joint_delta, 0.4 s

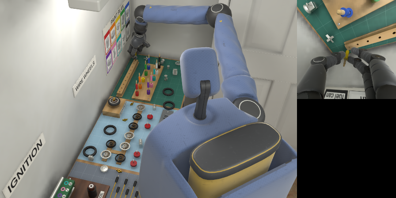R joints 109 28 -119 74 -63 5 29, 1036 -255 77, 34 -5 -94, -29 94 -15, 9, tips 0 -14 176, 15 22 178, -15 12 179. Torso joints 559. Base. Camera -551 519 1249, 66 -36 -66, -47 -88 1

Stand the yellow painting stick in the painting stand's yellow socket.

R508499495500499507501491t500503499i500500500m500496498 T502 B500500500
